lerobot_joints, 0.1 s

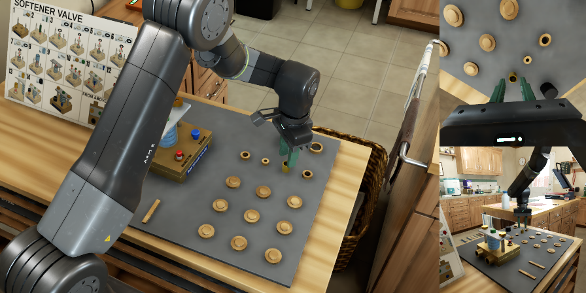R joints 11 56 71 0 53 33, 626 -175 888, 0 0 -100, 69 73 0, 32. Torso joints 508. Base. Camera -120 -365 1677, 63 32 -71, 44 -90 -1
{"j1.pos": 10.8, "j2.pos": 56.2, "j3.pos": 70.7, "j4.pos": -0.1, "j5.pos": 53.0, "j6.pos": 32.5, "grip.pos": 29, "t1.pos": 508.2, "forward.pos": 0.0, "left.pos": 0.0, "turn_left.pos": 0.0}

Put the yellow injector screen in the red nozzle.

{"j1.pos": 10.8, "j2.pos": 57.0, "j3.pos": 70.7, "j4.pos": -0.1, "j5.pos": 52.3, "j6.pos": 32.6, "grip.pos": 29, "t1.pos": 508.2, "forward.pos": 0.0, "left.pos": 0.0, "turn_left.pos": 0.0}
